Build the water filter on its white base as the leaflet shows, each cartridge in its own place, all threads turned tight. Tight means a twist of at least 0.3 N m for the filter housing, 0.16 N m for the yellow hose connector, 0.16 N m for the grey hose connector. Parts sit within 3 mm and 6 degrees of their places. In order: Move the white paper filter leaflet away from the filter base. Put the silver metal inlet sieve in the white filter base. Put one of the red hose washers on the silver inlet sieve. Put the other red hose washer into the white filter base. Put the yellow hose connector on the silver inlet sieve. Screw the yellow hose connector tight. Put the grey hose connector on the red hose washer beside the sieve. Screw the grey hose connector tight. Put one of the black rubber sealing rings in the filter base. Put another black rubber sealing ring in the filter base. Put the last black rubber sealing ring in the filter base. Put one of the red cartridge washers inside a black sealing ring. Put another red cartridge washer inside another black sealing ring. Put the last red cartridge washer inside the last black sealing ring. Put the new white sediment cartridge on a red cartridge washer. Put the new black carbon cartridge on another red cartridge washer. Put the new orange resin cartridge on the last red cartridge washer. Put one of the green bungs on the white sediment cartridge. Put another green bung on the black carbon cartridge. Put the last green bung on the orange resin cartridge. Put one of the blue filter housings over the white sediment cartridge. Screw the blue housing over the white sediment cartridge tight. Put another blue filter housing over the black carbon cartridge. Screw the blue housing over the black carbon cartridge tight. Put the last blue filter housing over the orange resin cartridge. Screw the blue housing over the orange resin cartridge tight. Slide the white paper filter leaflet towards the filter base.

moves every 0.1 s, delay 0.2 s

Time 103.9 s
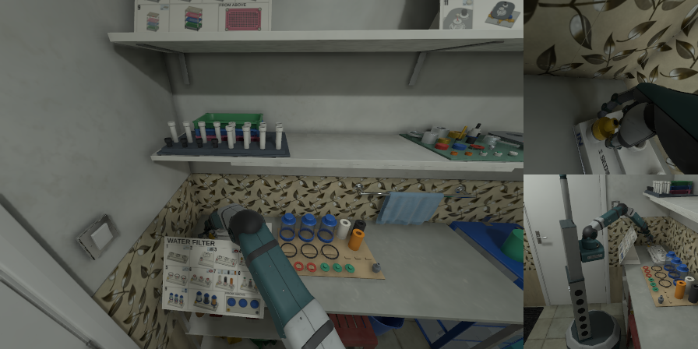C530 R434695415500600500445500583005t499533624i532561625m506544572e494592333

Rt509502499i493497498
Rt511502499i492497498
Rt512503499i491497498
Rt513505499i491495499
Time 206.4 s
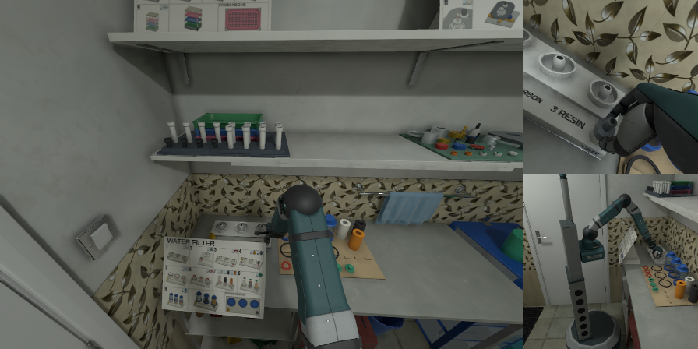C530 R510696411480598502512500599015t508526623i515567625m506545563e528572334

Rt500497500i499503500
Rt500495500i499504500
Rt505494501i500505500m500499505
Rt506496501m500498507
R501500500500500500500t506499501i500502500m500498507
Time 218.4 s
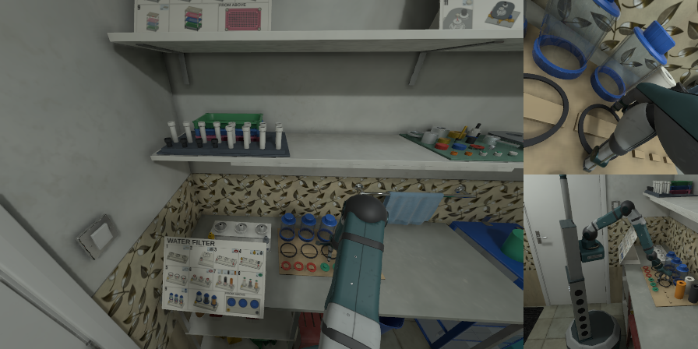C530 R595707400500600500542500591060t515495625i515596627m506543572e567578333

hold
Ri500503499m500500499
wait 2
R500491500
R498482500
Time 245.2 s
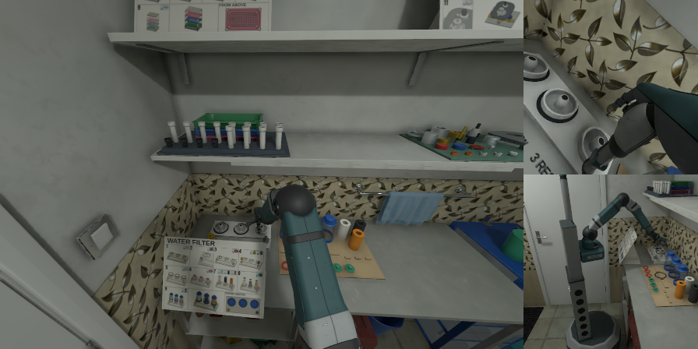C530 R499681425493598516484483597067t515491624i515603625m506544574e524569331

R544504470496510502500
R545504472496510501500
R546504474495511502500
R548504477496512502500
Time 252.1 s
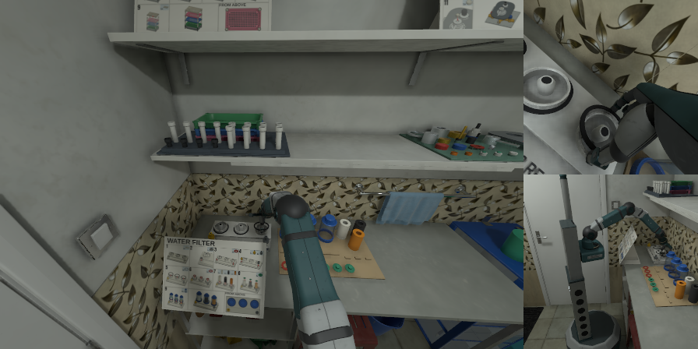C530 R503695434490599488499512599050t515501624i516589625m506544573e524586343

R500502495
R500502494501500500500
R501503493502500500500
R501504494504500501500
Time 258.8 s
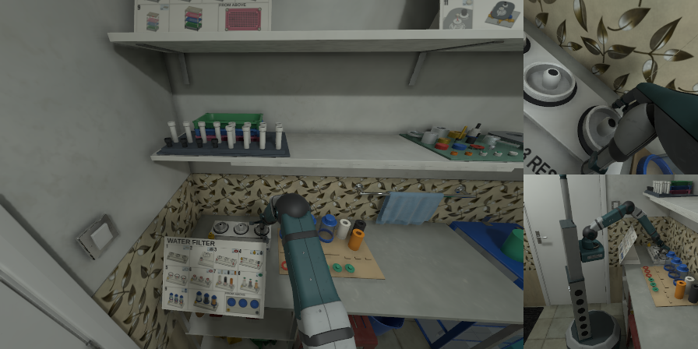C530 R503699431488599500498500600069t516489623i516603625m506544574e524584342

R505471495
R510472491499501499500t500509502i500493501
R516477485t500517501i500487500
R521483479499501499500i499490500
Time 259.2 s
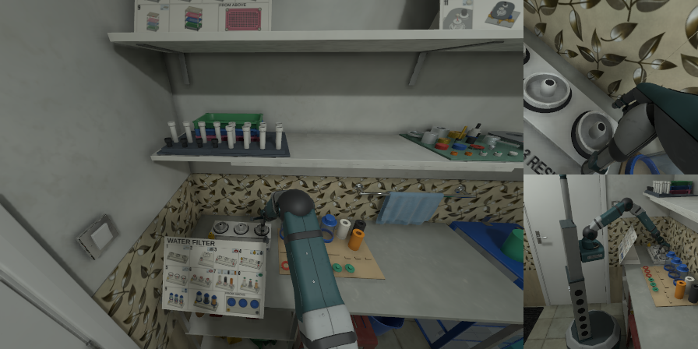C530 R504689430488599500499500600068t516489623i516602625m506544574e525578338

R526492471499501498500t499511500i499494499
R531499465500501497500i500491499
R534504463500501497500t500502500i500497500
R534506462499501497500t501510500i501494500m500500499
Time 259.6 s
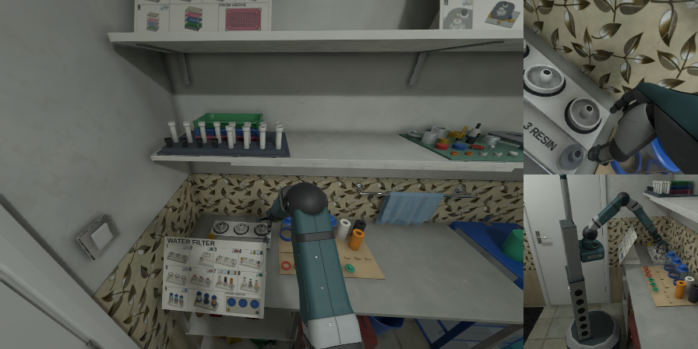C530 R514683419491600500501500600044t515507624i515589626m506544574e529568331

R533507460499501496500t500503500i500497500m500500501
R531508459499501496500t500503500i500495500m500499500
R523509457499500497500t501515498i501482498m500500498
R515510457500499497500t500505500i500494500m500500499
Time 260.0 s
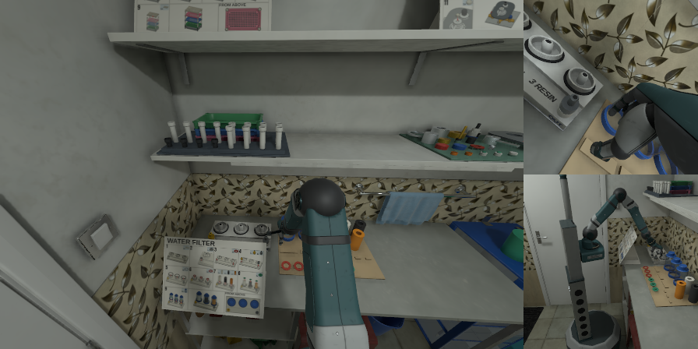C530 R529686402496600500502500600035t515513625i515582626m506544574e535561325

R507511462t500496500i500505500m500500501
R502511470500499499500
R500513481499499499500
R499513490
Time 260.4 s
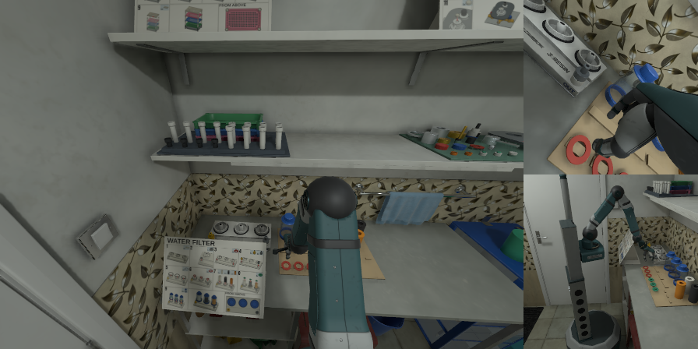C530 R534690385499600501502499600029t515516624i516577625m506543574e538558320

R499508496
hold
hold
R500500500
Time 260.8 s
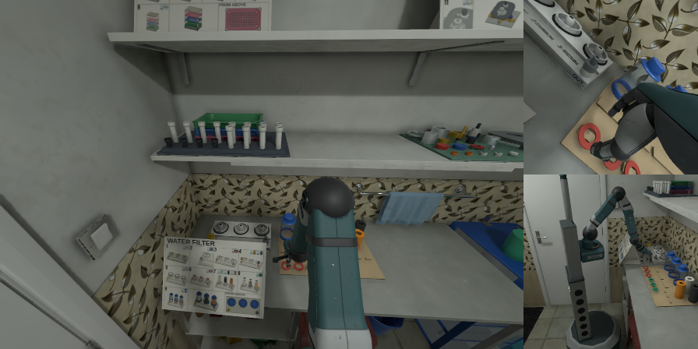C530 R534694381500600500501500600034t515513624i515581625m506543575e537559322

R500502500
R500512500
R500521500
R500524500
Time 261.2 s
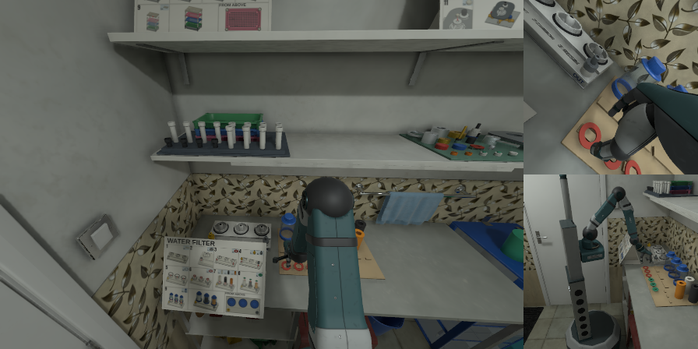C530 R534695381500600500501500600034t515513624i515581625m506543575e537559322

R500521500
R500516499
R500511499
R500505500
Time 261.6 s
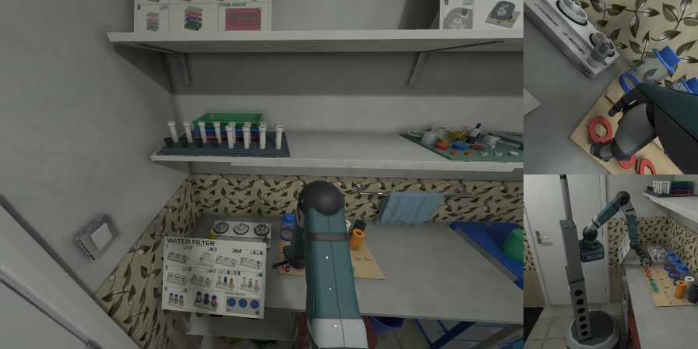C530 R534705381500600500501500600034t515513624i515581625m506543575e538566330

hold
R500500500
Rt500506500i500495500
hold
Rt500506500i500495500
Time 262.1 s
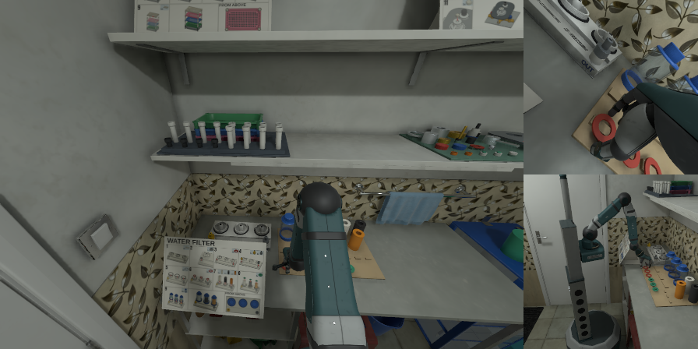C530 R534707381500600500501500600034t515513624i515581625m506543575e538569332

Rt500504500i500495500
Rt500502500i500497500m500500499
Rt500503499i500496499m500500497
Rt500505499i500495499
Rm500500497
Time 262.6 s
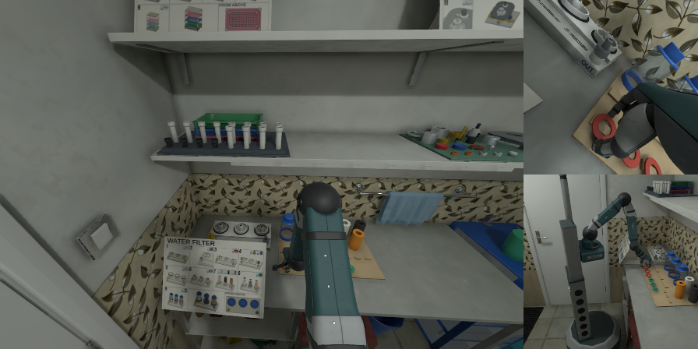C530 R534707381500600500501500600028t515517625i515576626m506543574e538569332

Rm500500497
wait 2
R500490501
R500480503
R501475509
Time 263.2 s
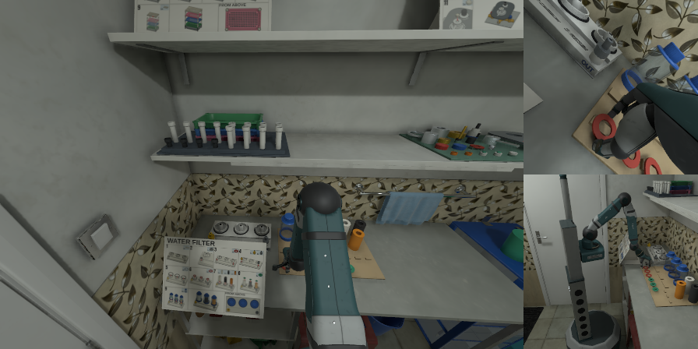C530 R534707381500600500501500600027t515517624i515576625m506543569e538569332

R501474519499500500500
R498476531498499500500
R492478539498498500500
R482480540498496500500
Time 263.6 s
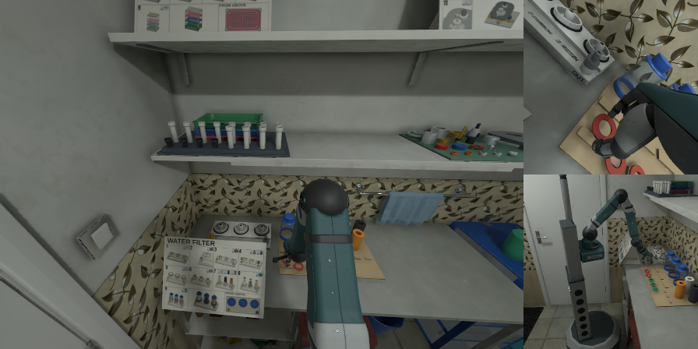C530 R534697385500600499501501600027t515517624i515576625m506543569e538562326

R472481536499494500500
R462483531501492500500
R456486527501491500500
R451489524501491500500
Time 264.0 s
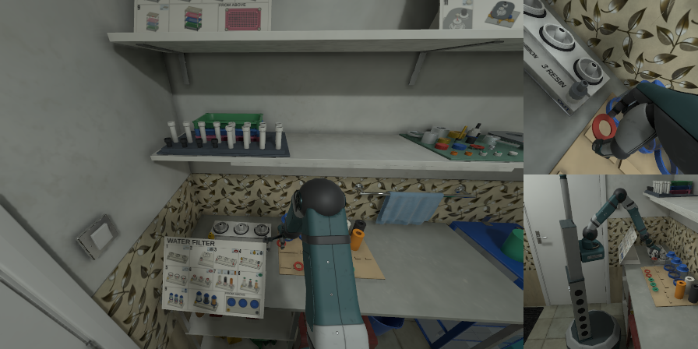C530 R527688401500600497495503600027t515517624i515576625m506543569e534562325

R449492521501491501500
R447494520502491501500
R447495519502491501500
R447496519501492501500
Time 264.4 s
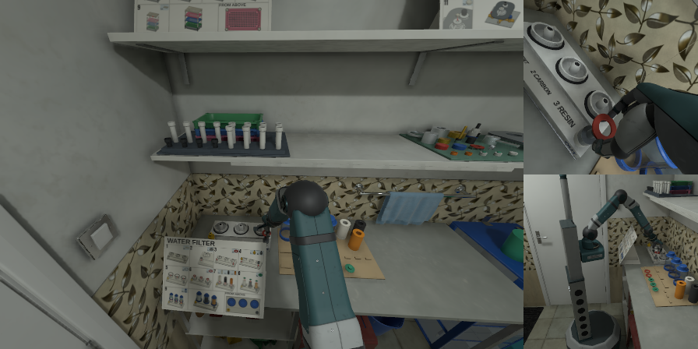C530 R507683412501600498481503598027t515517624i515576625m506543569e526565327

R447496519501492501500
R447497518501492501500
R447498518501493501500
R447499518500493501500
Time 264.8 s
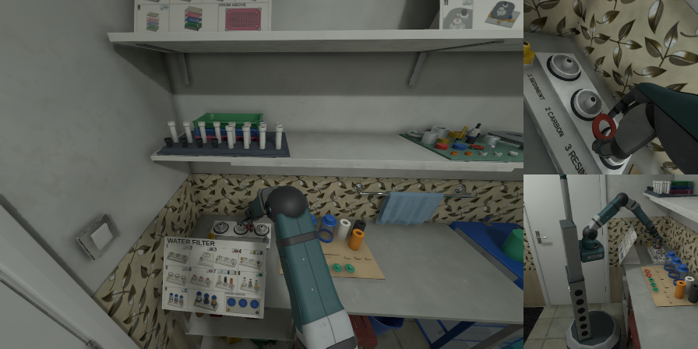C530 R484681421501600499469501595027t515517624i515576625m506543569e517571331

R447500518500493500500
R449501518501494501500
R453503517501495501500
R461508514501496501500
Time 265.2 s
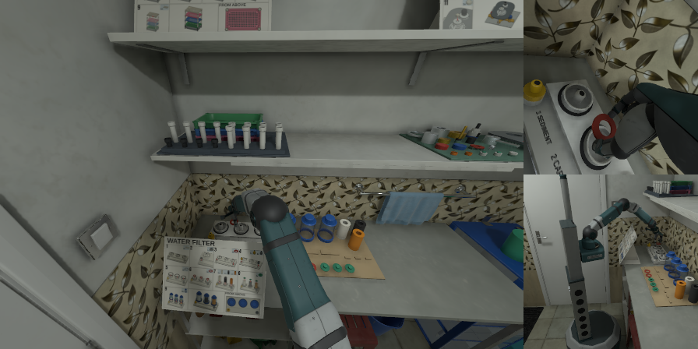C530 R461681429501600499459501591027t515517624i515576625m506543569e507583336

R471512510501497500500
R482515506501498500500
R491515503
R497509501
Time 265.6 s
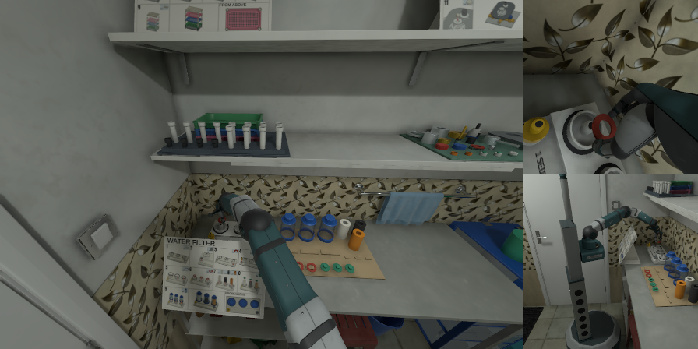C530 R445684435501600499453501588027t515517624i515576625m506543569e500598339

Rt499504500i501496500m500501499
R500500499
hold
R500501500500500500500
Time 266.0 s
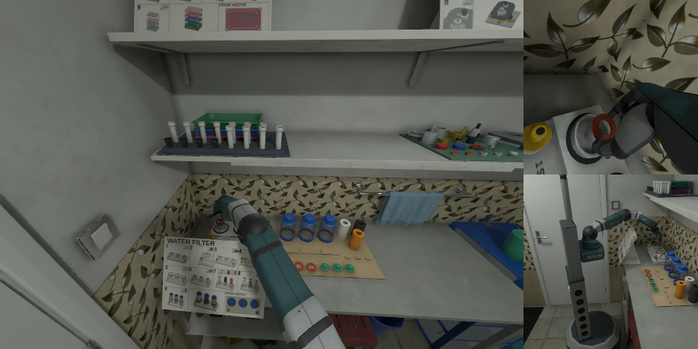C530 R442688436500600500452500588027t515517624i515576625m506544569e498602340

R500506501
R500512501
R500514501
R500512500
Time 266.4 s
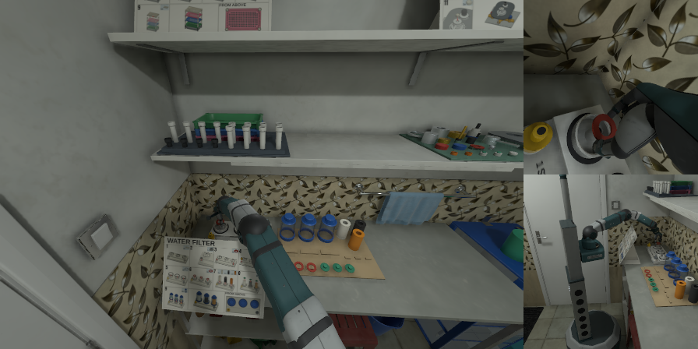C530 R442689436500600500452500588028t514517624i516576625m506544568e498603341

R500508500
R500506500t501503500i500497500
R500504500t500501500i500499500
Rt500499500i500501500
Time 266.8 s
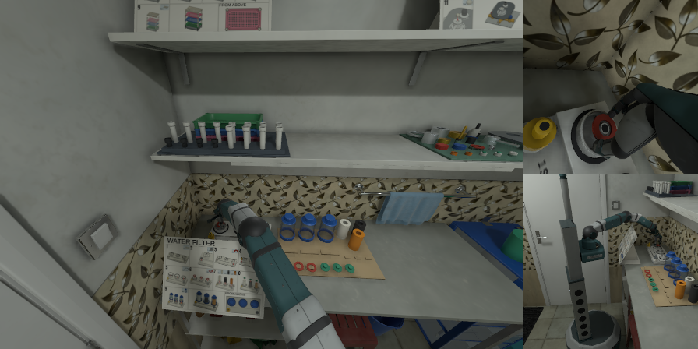C530 R442694436500600500452500588028t514517624i516576625m506544568e498607341

Rt500497500i500503500
Rt500495500i500505500
hold
hold
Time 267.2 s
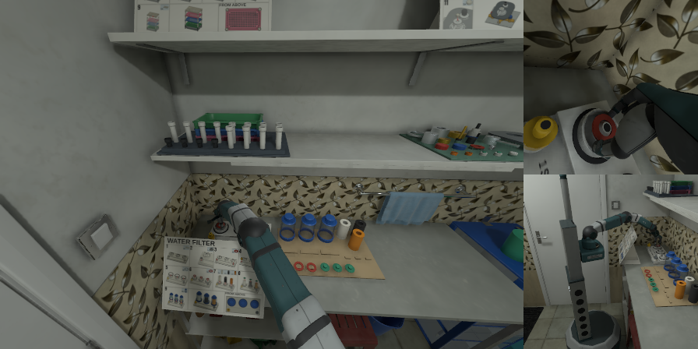C530 R442695436500600500452500588030t514516625i515578626m506544568e498607341

hold
Ri500504500
hold
Ri500505500
hold
Ri500505500
R500499500i500506500
R501490500
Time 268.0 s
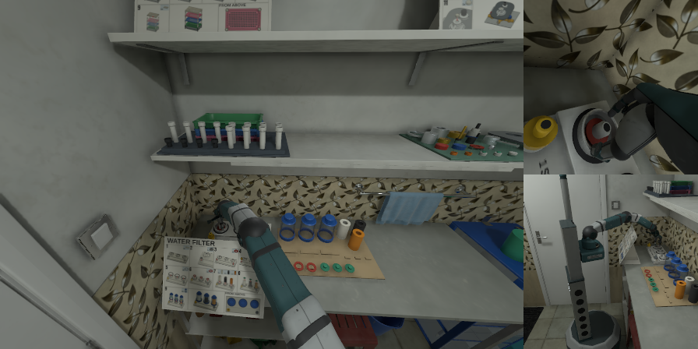C530 R442695436500600500452500588035t514512625i516579626m506544568e498607342

R503480499i500499500m500500503
R510477496500501500500i500497500m500499504
R518480492500502500500t501501500m500499504
R529485488500503500500m500500503
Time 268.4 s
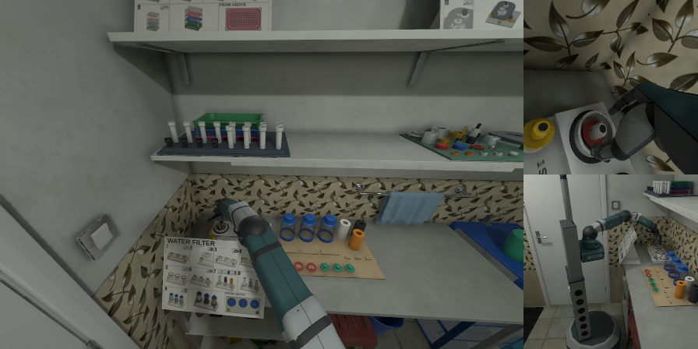C530 R443691436500600500452500588038t514512625i516585626m506544569e498604341

R539488484500504500500
R545490482499505500500
R547492481499506500500
R549494481499506500500
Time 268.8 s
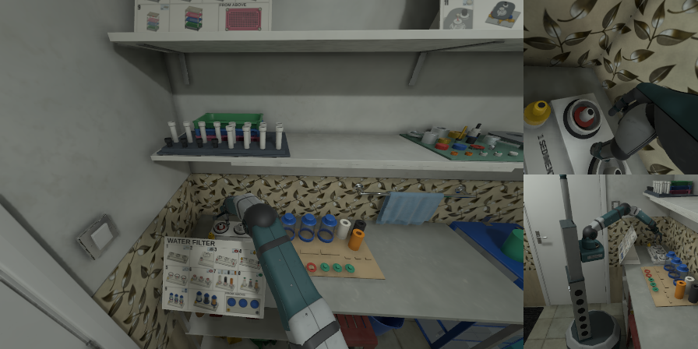C530 R454684431500600501456499590035t515512625i516582626m506544573e504588337

R549495480499506499500
R549496480499506499500
R549497481498507499500
R550497481498508499500
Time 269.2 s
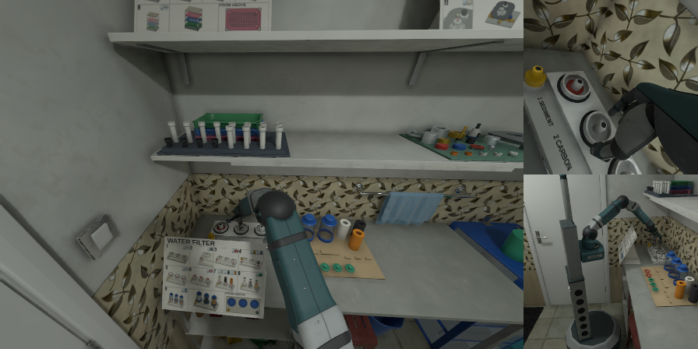C530 R475681422500600500465499594035t515512625i516582626m506544574e513574332

R550497481499508500500
R550497481499508499500
R550498481499508499500
R549499480498508499500
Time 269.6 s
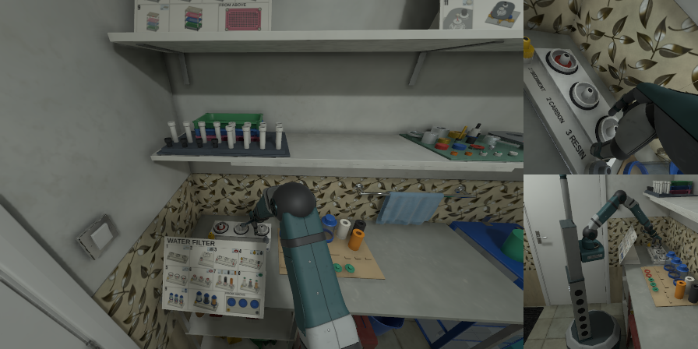C530 R496679413500600499476501597035t515512625i516582626m506544574e522565326

R549499479498509500500
R549502477499509500500
R548504475500509500500
R545508473500509500500
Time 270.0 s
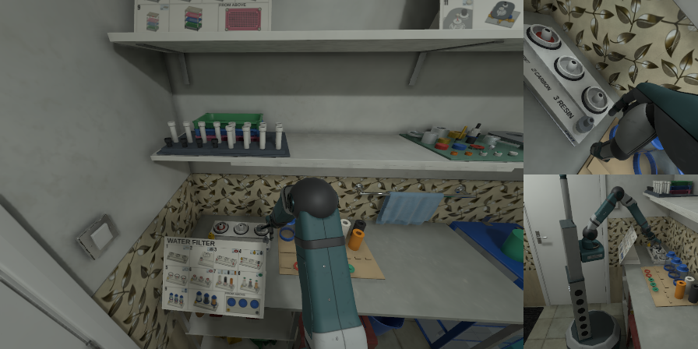C530 R516679404500600497488502599035t515512625i516582626m506544574e531558321

R543511471500509500500
R540514469500509499500
R537516469501508499500
R529520473501507499500
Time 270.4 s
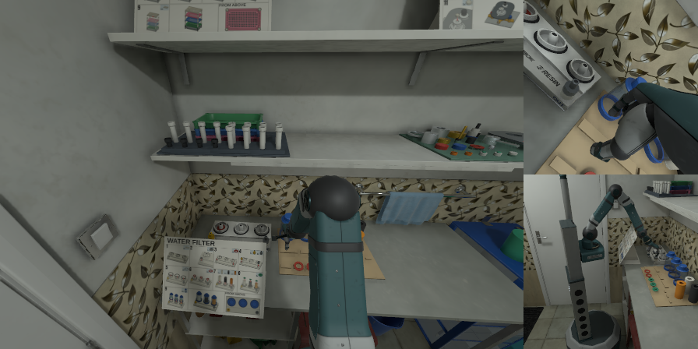C530 R535682393499600498502502600035t515512625i516582626m506544574e538555317

R522522480501505499500
R514520488500503499500
R507516494500502500500
R503509498
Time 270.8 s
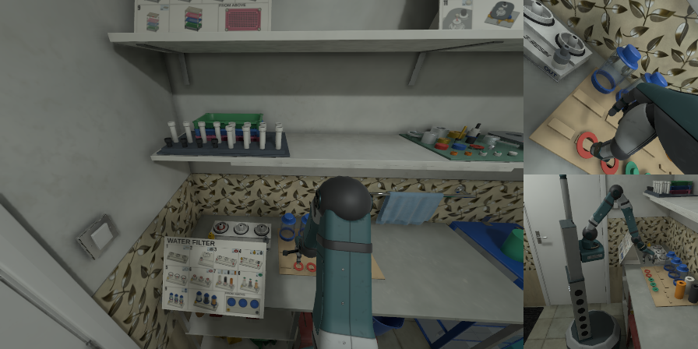C530 R547690381500600500512500599035t515512625i516582626m506544574e543556318

R501503500
hold
hold
R501511500
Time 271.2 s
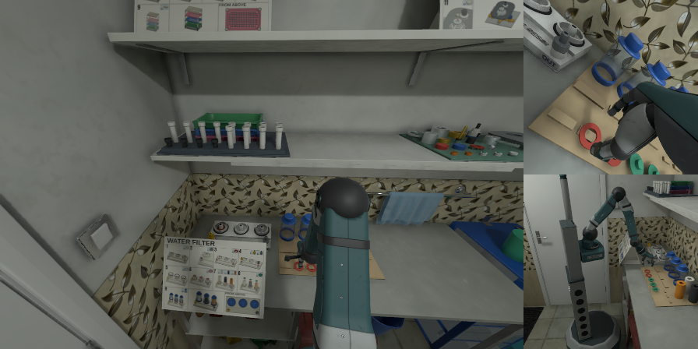C530 R549695380500600500514500599035t515512625i516582626m506544574e545559322

R501522500
R500525501
R500521500
R500515499
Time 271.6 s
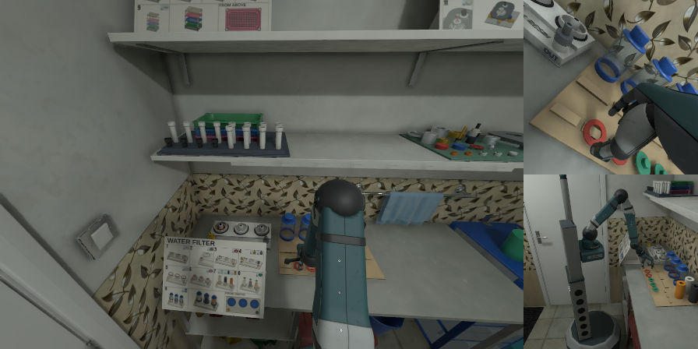C530 R549701380500600500514500599035t515512625i516582626m506544574e545563325

R500510500
R500506500
hold
hold
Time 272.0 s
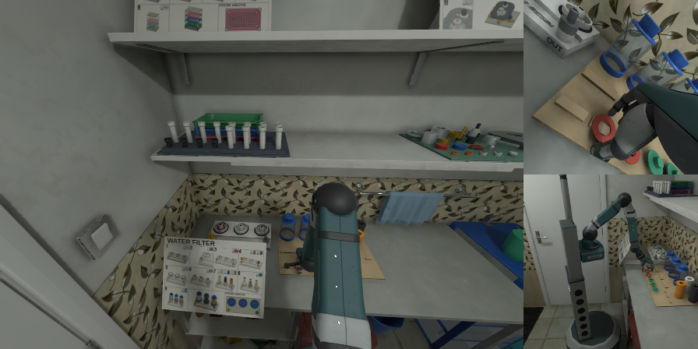C530 R549707380500600500514500599035t515512625i516582626m506544574e546568331

Rt500504500i499495500
hold
Rt500504500i500495500
Rt500504500i500494500
Rt500504500
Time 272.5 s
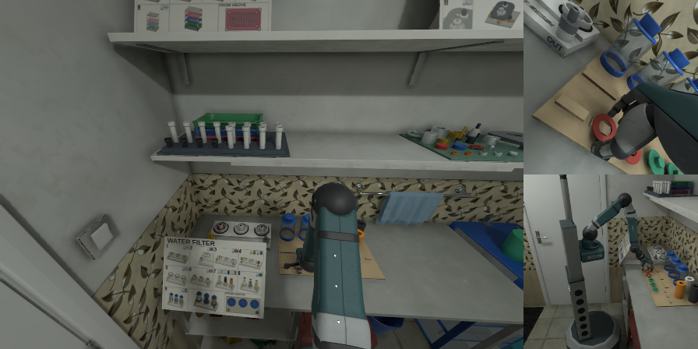C530 R549707380500600500514500599031t515515625i515578626m506544574e546569331

Rt500501500i500498500
Rt500503499i500497499m500500498
Rt500506499i501495499m500500497
Rm500500497
Rm500500497
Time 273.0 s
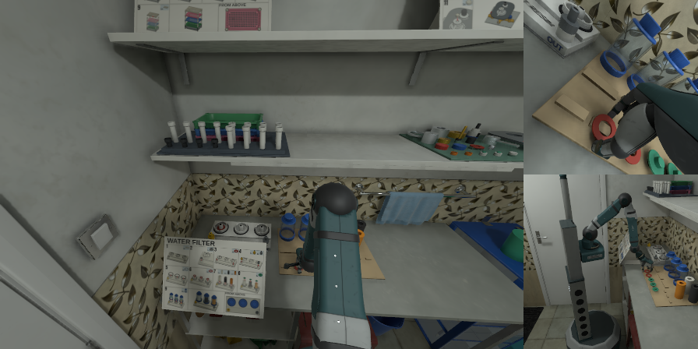C530 R549707380500600500514500599029t515516625i515576626m506544573e546569331

Rt500505500
R500498500m500500498
R500491501
R499483501
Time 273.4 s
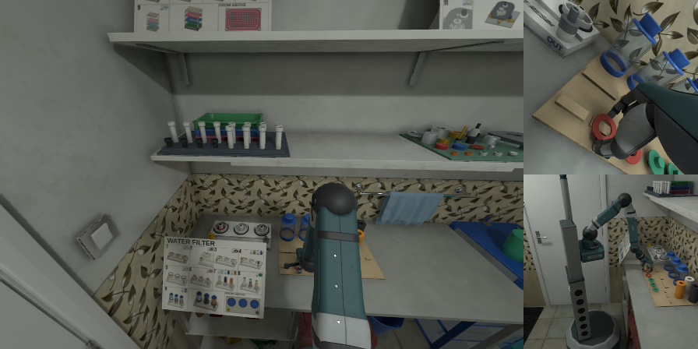C530 R549707380500600500514500599028t515517624i515575625m506544569e546569331

R495478505500498500500
R490477511500497500500
R482478521499495500500
R475480529499493500500
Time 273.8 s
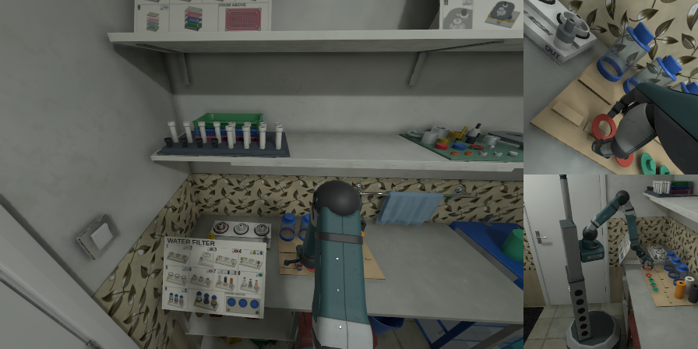C530 R548701381500600500513500599028t515517625i515575625m506544568e545564327

R469482533499492500500
R465484534499492500500
R462485533500492500500
R460486531501492500500
